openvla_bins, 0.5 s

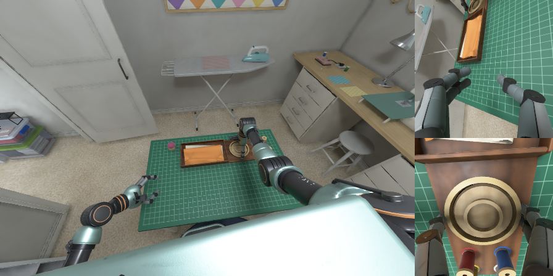R 211 67 920, 0 61 80, -13 -79 60, 126, tips 0 -75 145, 12 68 146, -12 69 147. L -243 222 649, 47 -10 88, 16 99 3, 46, tips 0 32 146, 12 -31 147, -12 -31 147. Base. Head -12 53. Camera 1587, 0 -60 -80

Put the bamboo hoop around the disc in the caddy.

128 114 110 128 128 128 255 128 118 123 128 141 123 128 140 123 128 128 128 128 128 128 93 128 128 128 128 128 128 128 128 128 128 128 128 128 128
